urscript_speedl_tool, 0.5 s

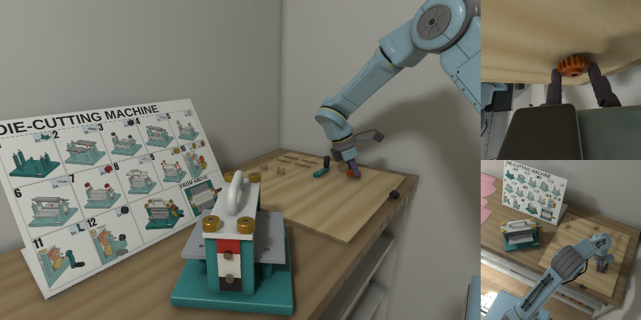R 342 307 773, 41 91 -5, 11 1 99, 37. Base. Camera 336, -1 32 95, 100 3 0

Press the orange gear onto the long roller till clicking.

speedl(in_tool([0.087, -0.090, -0.096, 0.42, 0.21, -0.73]), a=5)
rq_move(151)
set_base([0.000, 0.000, 0.000])
